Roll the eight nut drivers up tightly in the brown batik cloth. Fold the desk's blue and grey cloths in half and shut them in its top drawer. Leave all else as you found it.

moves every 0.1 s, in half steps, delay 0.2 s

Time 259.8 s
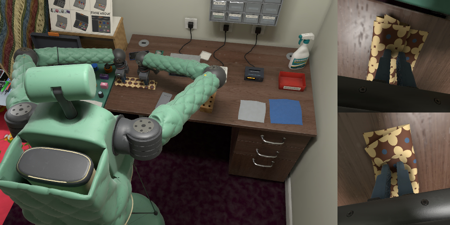C553 R446869586500600500481500402012e540777509 L409868593500600500518500598012e297773549

R504498505 L504498505
R504498505 L502498507
R502500507 L502498507
R502498507 L504498505
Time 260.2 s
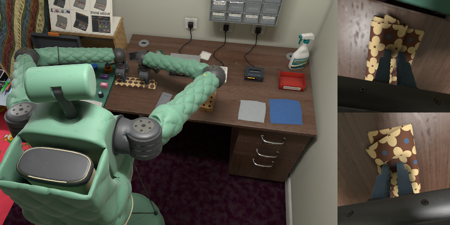C553 R446869587500600500482500402012e540777509 L409868595500600500518500598012e298773549

R501498506 L501498506
R501500506 L501498506
R502498507 L502498507
R502498507 L502498507
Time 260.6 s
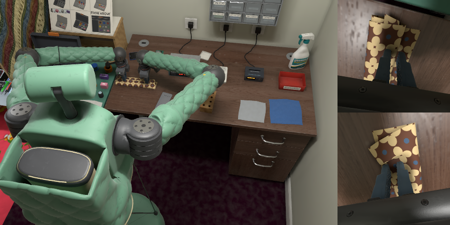C553 R447869589500600500481500402012e539777510 L410868597500600500518500598012e299773550

R501498506 L502498507
R501498506 L502498507
R502498507 L501500506
R502498507 L501498506
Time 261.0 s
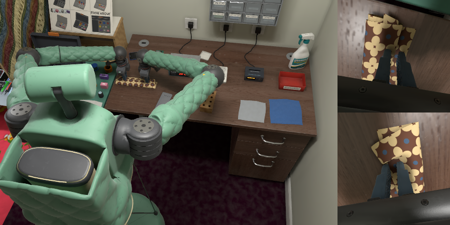C553 R447869591500600500481500402012e538777511 L410868599500600500519500598012e300773550

R501500506 L501498506
R502500504 L502498507
R504498505 L502498507
R502498507 L501498506
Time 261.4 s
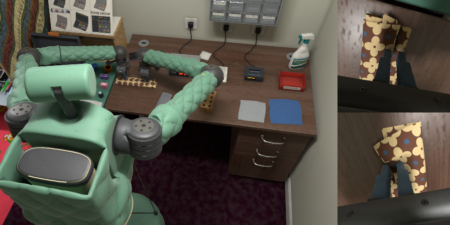C553 R447869593500600500482500402012e537777511 L411868601500600500518500598012e301773550

R502500507 L501498506
R502500504500500500500 L502498504
hold
hold
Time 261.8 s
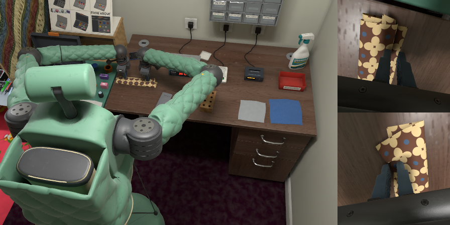C553 R447869595500600500481500402012e537777511 L411868602500600500518500598012e301773550

R501500498500500500500
hold
hold
hold
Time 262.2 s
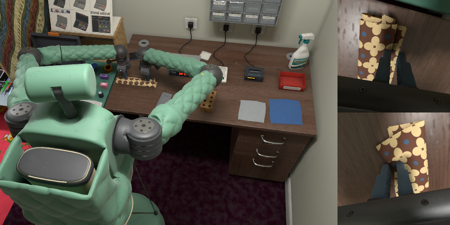C553 R447869595500600500481500402012e536777512 L411868602500600500518500598012e301773550

hold
R501496496 L501496498
R501492496 L501492498
R501490496 L500490497500500500500
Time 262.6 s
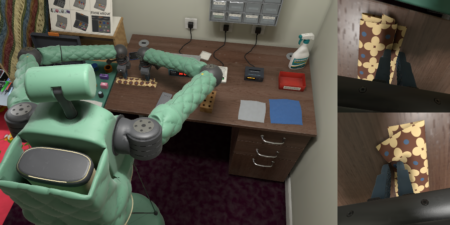C553 R447869595500600500481500402012e537777512 L411868602500600500518500598012e301773550

R499490494 L499490494
R498490489 L498490489
R499492484 L498492486
R498492483 L498494483
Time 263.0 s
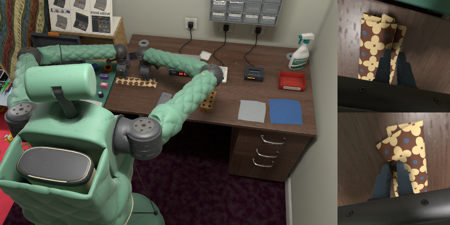C553 R447867594500600500481500402012e537777511 L411867601500600500518500598012e301772550

R497494480 L497496480
R496494479 L497496480
R497494480 L497496480
R496496482 L499496482
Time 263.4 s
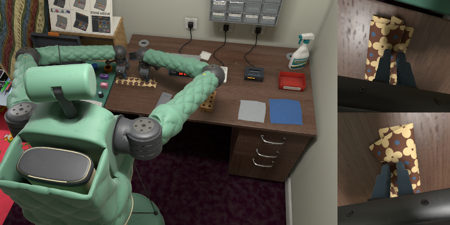C553 R447867590500600500481500402012e539776510 L410866597500600500518500598012e299772550

R498498483 L499496484
R500498487 L498498486
R500498490 L498500489
R499502492 L499502492
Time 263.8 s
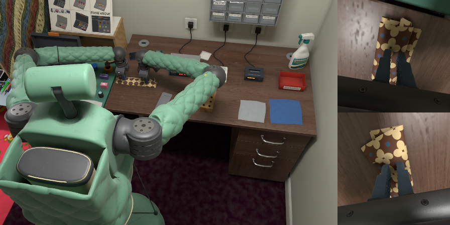C553 R446866587500600500481500402012e540777509 L409866594500600500518500598012e297773549

R499502492 L499502494
R500502493 L499502494
R499502494 L499502494
hold
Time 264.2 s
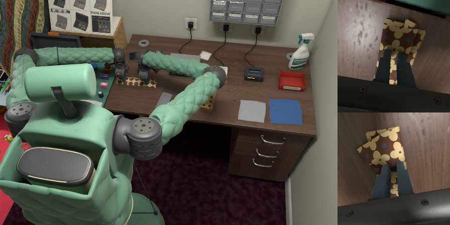C553 R446867585500600500481500402012e541777509 L409868593500600500518500598012e297773549

hold
hold
R501498498
R501500498
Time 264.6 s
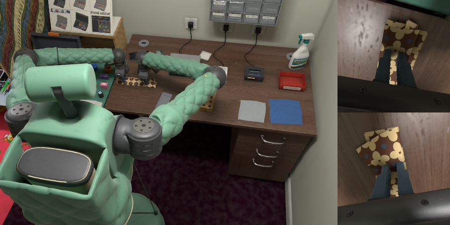C553 R446868585500600500481500402012e541777509 L409868593500600500518500598012e297773549

L501498498
R500500497 L501500498
L500500497
L500500497
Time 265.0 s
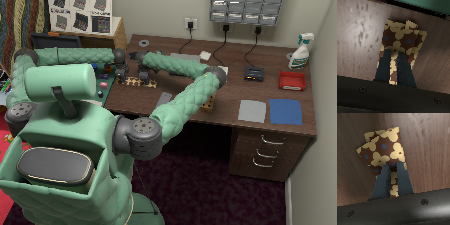C553 R446868585500600500481500402012e541778508 L409868593500600500518500598012e297774549

R501498498
hold
hold
R500498497
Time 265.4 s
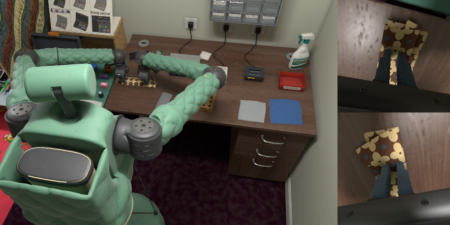C553 R446868585500600500481500402012e541778508 L409868593500600500518500598012e297774549

hold
R501498498 L500498500
R503498502 L502498504
R502500507 L504498505
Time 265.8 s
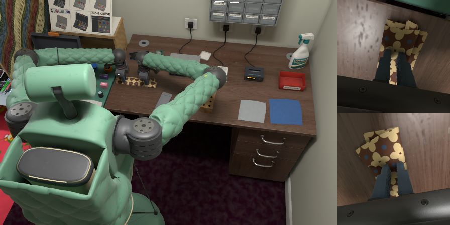C553 R446868585500600500481500402012e541778508 L409868593500600500518500598012e297774549

R501500506 L502498507
R501500506 L501498506
R502500507 L502498504
R502500507 L504498505
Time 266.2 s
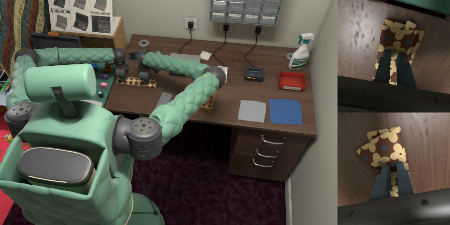C553 R446869587500600500481500402012e540778509 L409868595500600500518500598012e298774549

R502498507 L502498507
R504500505 L502498507
R504500505 L502498507
R502498507 L502498507
